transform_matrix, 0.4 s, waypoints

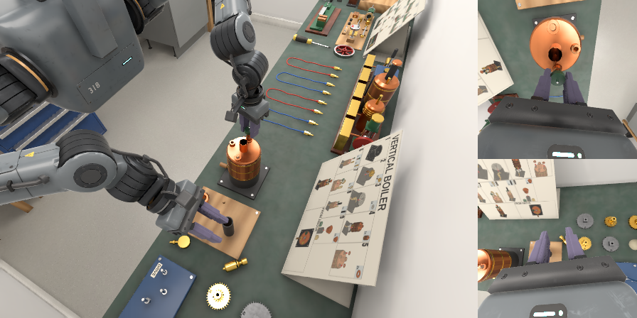R 568 -245 258, 70 12 -71, 18 -98 1, 33. L 494 72 214, 0 0 -100, -96 29 0, 27. Base. Camera 701 -378 779, -27 50 -82, 89 45 -2
right matrix: 0.695 0.177 0.697 0.568 0.129 -0.984 0.121 -0.245 0.707 0.005 -0.707 0.258; gripper: 0.033
left matrix: -0.285 -0.958 0.002 0.494 -0.958 0.285 0.001 0.072 -0.002 -0.002 -1.000 0.214; gripper: 0.027
base: 0.000 0.000 0.000

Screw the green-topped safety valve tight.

right matrix: 0.696 0.177 0.696 0.567 0.129 -0.984 0.121 -0.245 0.707 0.006 -0.707 0.257
left matrix: -0.859 -0.513 0.005 0.493 -0.513 0.859 0.003 0.072 -0.006 0.001 -1.000 0.213; gripper: 0.020
